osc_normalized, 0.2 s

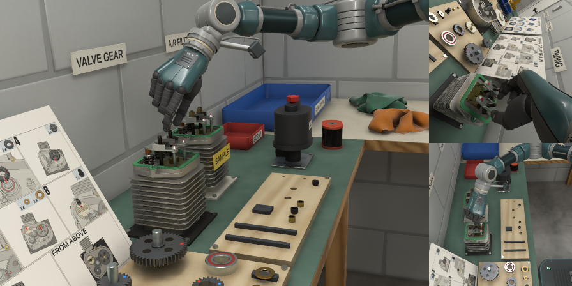R 607 -53 1025, 36 0 -93, 2 100 1, 12, tips 15 27 124, 15 66 125, 7 42 71, -10 40 65, -22 40 58. Base. Camera 176 746 1240, 38 -88 -28, -92 -39 -5

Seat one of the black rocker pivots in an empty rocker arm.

[-0.108, -0.037, 0.067, 0.041, 0.020, -0.169, 0.75, 0.000, 0.000, 0.000, 0.000, 0.000, 0.000, -0.006, -0.001, 0.009, 0.000, 0.000, 0.000, 0.000, 0.000, 0.000, 0.000, 0.000, 0.000]
